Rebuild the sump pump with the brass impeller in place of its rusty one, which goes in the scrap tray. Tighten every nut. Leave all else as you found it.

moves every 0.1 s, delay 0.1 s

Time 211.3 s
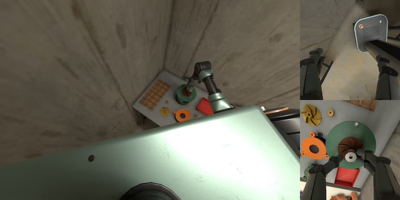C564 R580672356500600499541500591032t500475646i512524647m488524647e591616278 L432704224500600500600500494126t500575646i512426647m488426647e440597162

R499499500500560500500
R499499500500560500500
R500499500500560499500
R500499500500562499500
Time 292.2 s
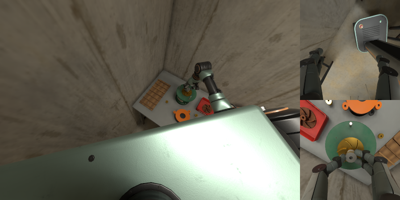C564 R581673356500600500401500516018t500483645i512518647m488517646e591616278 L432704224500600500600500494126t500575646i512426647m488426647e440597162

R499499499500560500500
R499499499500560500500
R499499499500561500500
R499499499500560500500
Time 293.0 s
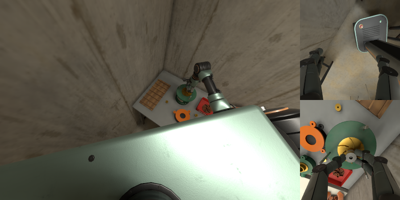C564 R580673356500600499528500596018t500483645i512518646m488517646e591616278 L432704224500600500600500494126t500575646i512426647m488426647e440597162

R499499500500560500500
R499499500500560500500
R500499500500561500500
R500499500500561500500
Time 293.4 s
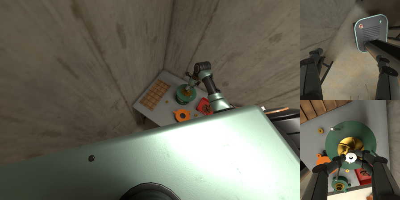C564 R580673356500600499586501551018t500483645i512518646m488517646e591616278 L432704224500600500600500494126t500575646i512426647m488426647e440597162

R500499500500560500500
R500499500500560499500
R500499500500560499500
R501499500500558500500
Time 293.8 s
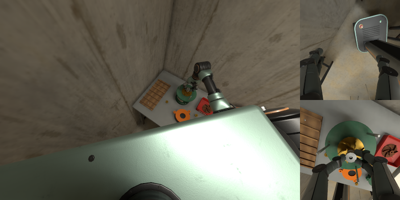C564 R580673357500600499592500460018t500483645i512518646m488517646e591616278 L432704224500600500600500494126t500575646i512426647m488426647e440597162

R501499500500552500500
R501499499500540500500
R500499499500523500500i500490497
hold
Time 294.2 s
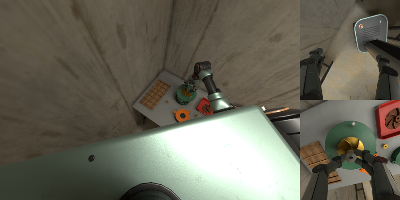C564 R580673357499600500556500417018t500483645i512518646m488517646e591616278 L432704224500600500600500494126t500575646i512426647m488426647e440597162

hold
hold
R500498499501497500500t500506498i500495498m500497499
R500498499501493500500t500501500i500499500m500499500
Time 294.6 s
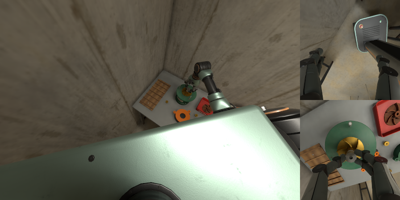C564 R580673357499600500556500417018t500482645i512518647m488517646e591616278 L432704224500600500600500494126t500575646i512426647m488426647e440597162

R500499499500482500500t500498500i500502500m500502500
R500499499500470500500t500497500i500503500m500503500
R499499499500456500500t500497500i500504500m500504500
R499499499500446500500t500495500i500504500m500505500
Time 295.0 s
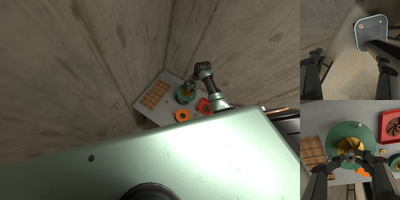C564 R580673357499600500578500437023t500480645i512520647m488519646e591616278 L432704224500600500600500494126t500575646i512426647m488426647e440597162

R499499498500440500500
R500499498500440500500
R500499498500439500500
R500499498500440500500
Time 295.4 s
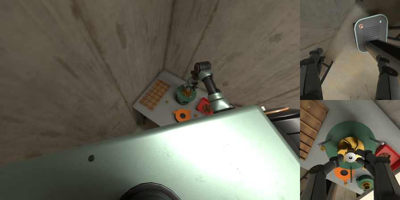C564 R580673357500600499597500525031t500475646i512524647m488524646e591616278 L432704224500600500600500494126t500575646i512426647m488426647e440597162

R500499498500439500500
R500499499500439500500
R500499499500439500500
R500499499500439500500
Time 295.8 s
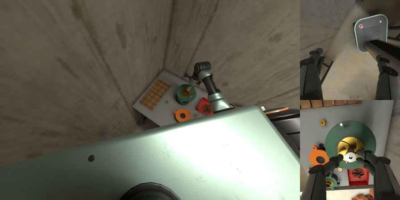C564 R580673356500600499554500584031t500475646i512524647m488524646e591616278 L432704224500600500600500494126t500575646i512426647m488426647e440597162

R501500499500439500500
R501499500500439500500
R501499500500440500500
R500499500500439500500
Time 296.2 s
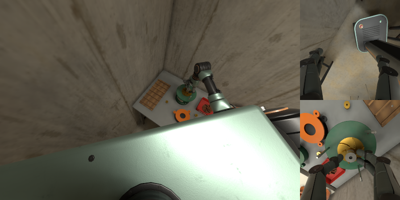C564 R581673356501600500462500592031t500475646i512524647m488524646e591616278 L432704224500600500600500494126t500575646i512426647m488426647e440597162

R500499500500438500500
R500499500500439500500
R501499500500439500500
R500499500500439500500
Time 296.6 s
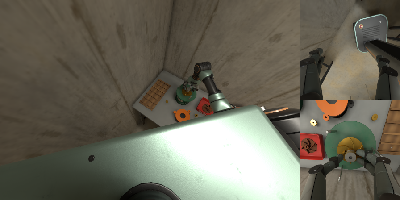C564 R581673356500600501409500541031t500475646i512524647m488524646e591616278 L432704224500600500600500494126t500575646i512426647m488426647e440597162

R500499500500439500500
R499499500500439500500
R500499500500439500500
R499499500500439500500
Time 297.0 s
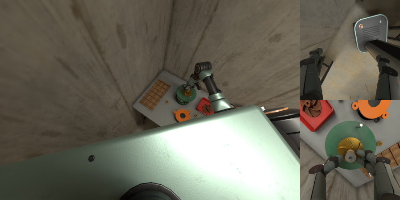C564 R581673357500600501409500459031t500475646i512524647m488524646e592616278 L432704224500600500600500494126t500575646i512426647m488426647e440597162

R499499500500438500500
R499499500500440500500
R499499500500449500500
R499499500500461500500
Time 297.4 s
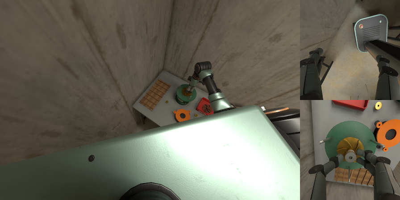C564 R581673357499600500479500402031t500475646i512524647m488524646e591616278 L432704224500600500600500494126t500575646i512426647m488426647e440597162

R499500499500478500500
hold
R500499499
hold
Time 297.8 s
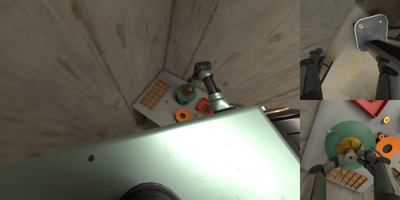C564 R580673357499600500498500400031t500475646i512524647m488524646e591616278 L432704224500600500600500494126t500575646i512426647m488426647e440597162

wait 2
Rt500505500i500495500m500492500
R500499499500502500500m500490500
R500499499500505500500t500505500i500495500m500496500
R500499499500509500500t500505500i500495500m500495500
R500499500501519500500t500505500i500495500m500501500
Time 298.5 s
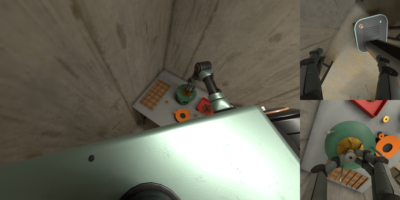C564 R581673357499600500493500400021t500480646i512519647m488518647e591616278 L432704224500600500600500494126t500575646i512426647m488426647e440597162

R500500500500531499500t500504499i500497499m500496499
R500500499500544499500t500509496i500493497m500491497
R500500499500554500500t500514493i500489495m500487495
R501499499500559500500t500511495i500491496m500490496
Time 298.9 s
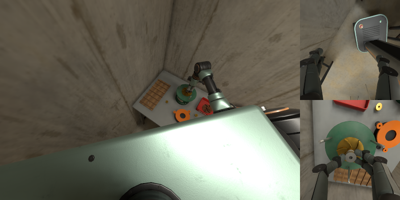C564 R581673357500600500447500415018t500482645i512518646m488517646e591616278 L432704224500600500600500494126t500575646i512426647m488426647e440597162

R501499499500560500500t500512496i500490497m500490497
R500499498500561500500t500512496
R500499498501561500500t500514495i500489497m500488497
R500499498500560500500i500489496m500488496
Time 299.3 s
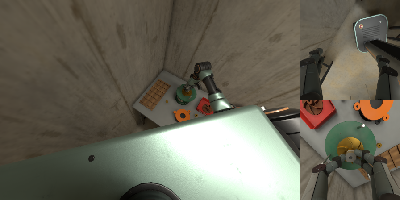C564 R581673357500600500404500473017t500482645i512517646m488516646e591616278 L432704224500600500600500494126t500575646i512426647m488426647e440597162

R500499498500560500500t500515494
R500499498500561500500i500488496
R499499498500561500500t500516494m500487495
R499499499500561500500
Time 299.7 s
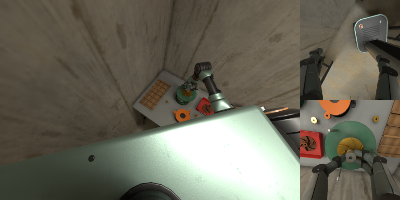C564 R581673356500600500423500563017t500482645i512517646m488516647e592616277 L432704224500600500600500494126t500575646i512426647m488426647e440597162

R499499499500560500500t500516493i500487495m500486495
R499499499500560500500
R499499499500560500500
R499499499500561500500
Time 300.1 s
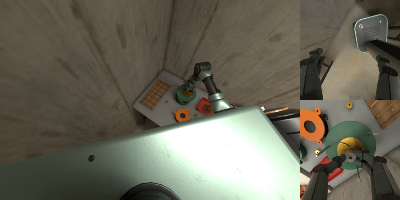C564 R581673356500600500497500600017t500482645i512517646m488516646e591616278 L432704224500600500600500494126t500575646i512426647m488426647e440597162

R499499499500560500500
R499499500500560500500
R499499500500560500500
R499499500500560500500
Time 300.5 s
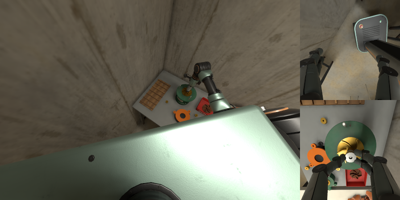C564 R580673356500600500565500576017t500482645i512517646m488516646e591616278 L432704224500600500600500494126t500575646i512426647m488426647e440597162

R499499500500562500500
R499499500500560500500
R500499500500561500500
R500499500500561500500
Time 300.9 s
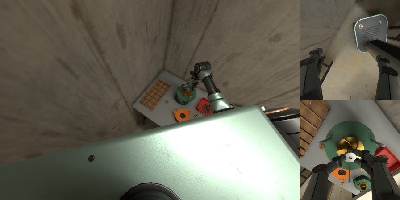C564 R580673357500600499600500502017t500482645i512517646m488516646e591616278 L432704224500600500600500494126t500575646i512426647m488426647e440597162

R500499500500559500500
R500499500500551500500
R500499500500540500500
R500499500501523500500
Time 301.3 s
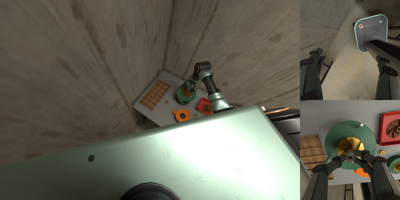C564 R580673357499600499565500424017t500482645i512517646m488516646e591616278 L432704224500600500600500494126t500575646i512426647m488426647e440597162

hold
hold
R500499500500500500500
Rt500512495i500491497m500490496
R500499499500497500500t500504499i500497499m500496499
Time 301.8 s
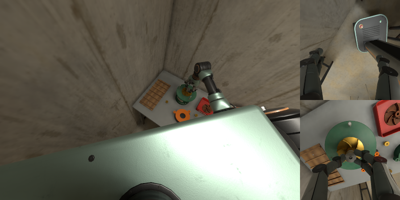C564 R580673357499600500554500416017t500482645i512517646m488516646e591616278 L432704224500600500600500494126t500575646i512426647m488426647e440597162

R500499499500493500500t500499500i500501500m500501500
R500499499500482500500t500498500i500502500m500502500
R499499499500470500500t500497500i500503500m500503500
R499499499500455500500t500496500i500504500m500504500
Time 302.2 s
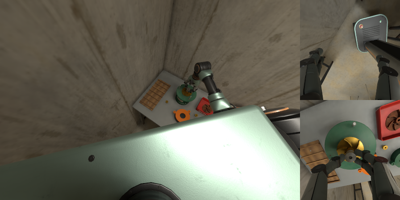C564 R580673357499600500568500427021t500480646i512519646m488518647e591616278 L432704224500600500600500494126t500575646i512426647m488426647e440597162

R499499499500446500500t500495500i500504500m500507500
R500499499500440500500t500497500m500507500
R500500499500440500500i500502500m500504500
R500499498500438500500m500501500
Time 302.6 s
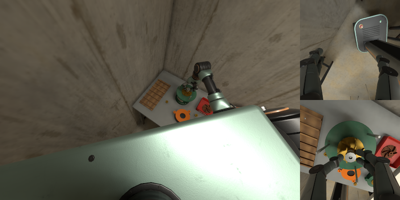C564 R580673357500600499600500493031t500475646i512523646m488524647e591616278 L432704224500600500600500494126t500575646i512426647m488426647e440597162

R499499498500439500500
R500499498500438500500
R500500498500438500500
R501499499500439500500
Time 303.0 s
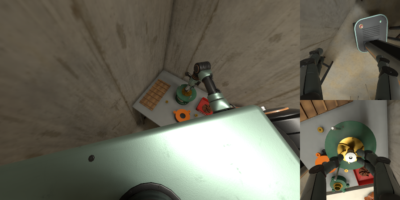C564 R580673356500600499563500578031t500475646i512524647m488525647e591616278 L432704224500600500600500494126t500575646i512426647m488426647e440597162

R501499499500439500500
R501499499500439500500
R500499499500439500500
R500499500500439500500
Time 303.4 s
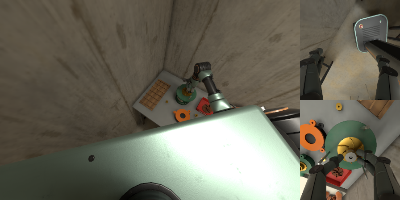C564 R581673356501600500493500600031t500475646i512524647m488525647e591616278 L432704224500600500600500494126t500575646i512426647m488426647e440597162

R500499500500439500500
R501499500500439500500
R501499500500439500500
R500499500500438500500
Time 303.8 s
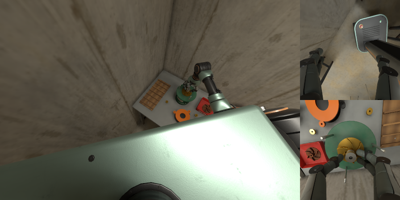C564 R581673356501600500414500551031t500475646i512524647m488525647e591616277 L432704224500600500600500494126t500575646i512426647m488426647e440597162

R500499500500438500500
R500499501500439500500
R500499501500439500500
R499499500500439500500
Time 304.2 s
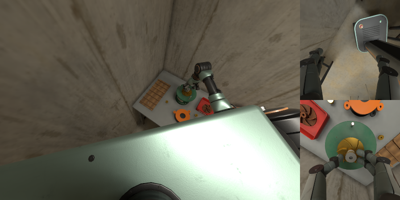C564 R581673357500600501403500478031t500475646i512524647m488525647e592616278 L432704224500600500600500494126t500575646i512426647m488426647e440597162

R499499500500439500500
R499499500500438500500
R499499500500440500500
R499500499500448500500
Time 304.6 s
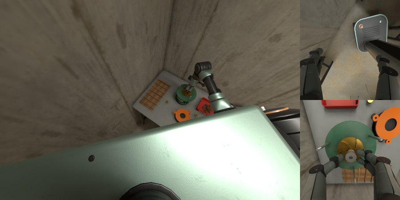C564 R581673357499600500461500408031t500475646i512524647m488525647e591616278 L432704224500600500600500494126t500575646i512426647m488426647e440597162

R499500499500460500500
R499499499500478500500
R499499500500491500500
hold
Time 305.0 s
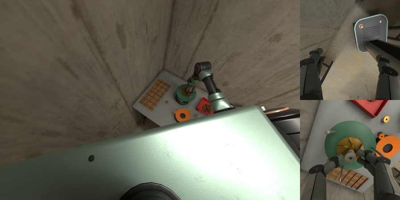C564 R580673357499600500498500400031t500475646i512524647m488525647e591616278 L432704224500600500600500494126t500575646i512426647m488426647e440597162

R500499499
Rt500505500i500496500m500495500
R500499499501501500500i500495500m500489500
R500499499500503500500t500505500i500495500m500494500
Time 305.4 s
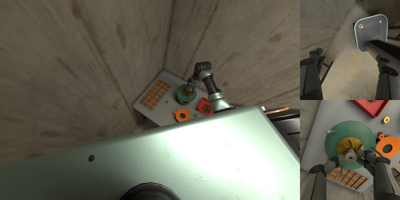C564 R580673357499600500498500400025t500479646i512521647m488521647e591616278 L432704224500600500600500494126t500575646i512426647m488426647e440597162

R500499499500505500500t500505500i500495500m500494500
R500499500500509499500t500503500i500495500m500499499
R500499500500519499500t500503499i500499500m500497499
R500499499500530500500t500508497i500495498m500492497
